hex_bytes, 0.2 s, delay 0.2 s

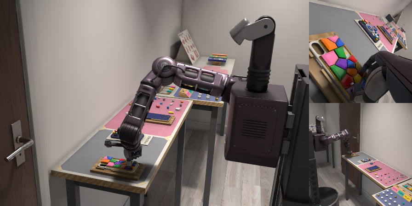R -78 649 1096, 1 100 0, 2 0 100, 15, tips 14 20 90, 14 59 91, 5 36 61, -8 34 54, -18 34 49. Base. Camera 1500, 1 34 94, 100 -3 0

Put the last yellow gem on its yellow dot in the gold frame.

7F881A76D800800800D537FD8108008067ED801800800800800800800800800800800800800
